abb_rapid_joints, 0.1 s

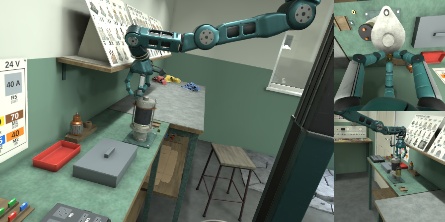R joints -17 61 27 -30 -112 -49, 613 112 215, 7 1 -100, 46 89 4, 24, tips 0 -21 152, 17 10 152, -18 10 152. Torso joints 813. Base. Camera 273 985 462, 21 -93 -31, -95 -27 18
MoveAbsJ [-17.5,60.9,27.3,-30.0,-112.0,-49.4], vmax, fine, tool0;
g_MoveTo 24.0;
Set_thumb [0.0,-20.6,152.1];
Set_index [17.0,9.8,152.3];
Set_middle [-17.8,10.3,151.9];
Set_torso [812.6];
Set_base [0.0,0.0,0.0];

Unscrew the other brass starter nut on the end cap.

MoveAbsJ [-17.5,61.1,26.6,-30.1,-111.5,-49.2], vmax, fine, tool0;
Set_thumb [0.0,-21.4,152.2];
Set_index [17.1,10.0,152.2];
Set_middle [-18.4,10.7,151.9];
Set_base [-0.1,0.0,0.0];
